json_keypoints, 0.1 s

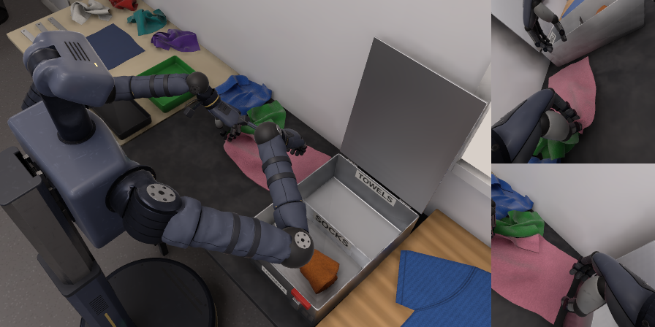R 554 -156 953, 0 0 -100, 99 12 0, 44, tips 15 17 124, 21 76 125, 4 77 126, -12 78 122, -27 80 109. L 519 67 878, 0 0 -100, -41 91 0, 1, tips 17 -37 125, 19 -53 126, 5 -52 127, -13 -47 122, -28 -49 109. Base. Camera -125 -738 2062, 41 46 -79, 73 -68 -1
{"right": {"points": [553.7, -155.5, 1072.6, 521.9, -159.8, 952.6, 585.8, -151.9, 952.7], "thumb": [14.9, 17.1, 124.2], "index": [21.1, 76.4, 125.0], "middle": [4.1, 76.5, 125.5], "ring": [-12.5, 77.7, 121.7], "little": [-27.2, 79.5, 109.4]}, "left": {"points": [518.4, 66.5, 998.4, 514.4, 76.0, 878.4, 522.9, 57.2, 878.4], "thumb": [16.6, -37.1, 125.2], "index": [18.9, -53.3, 126.2], "middle": [4.7, -52.1, 126.7], "ring": [-12.6, -47.2, 121.6], "little": [-28.1, -48.9, 109.1]}, "base": [0.0, 0.0, 0.000]}

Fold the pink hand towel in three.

{"right": {"points": [553.4, -155.2, 1072.9, 521.4, -159.6, 952.8, 585.8, -151.7, 952.9], "thumb": [15.0, 16.8, 124.3], "index": [21.0, 76.4, 124.9], "middle": [4.1, 76.4, 125.6], "ring": [-12.5, 77.5, 121.7], "little": [-27.2, 79.4, 109.4]}, "left": {"points": [505.1, 93.6, 996.2, 501.5, 102.9, 876.2, 509.2, 84.4, 876.2], "thumb": [19.3, -71.3, 108.9], "index": [19.2, -33.3, 117.9], "middle": [5.0, -40.3, 120.6], "ring": [-12.3, -46.6, 122.1], "little": [-27.8, -49.6, 108.9]}}
